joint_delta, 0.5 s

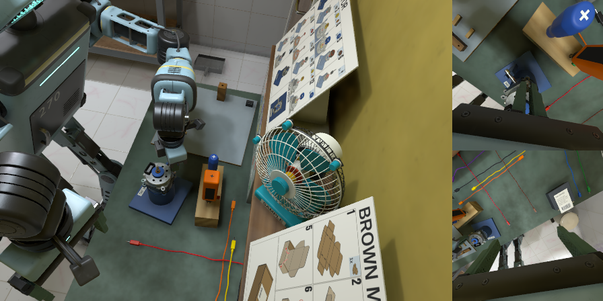R joints 150 52 -102 69 -74 116 -153, 499 -439 423, 0 0 -100, -16 -99 0, 110. L joints 108 -1 -83 73 84 -96 113, 498 -71 164, 2 0 -100, 64 -77 1, 8. Torso joints 454. Base. Camera 728 -528 943, -11 58 -81, 95 30 9

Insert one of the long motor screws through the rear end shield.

L485501492501488511499498
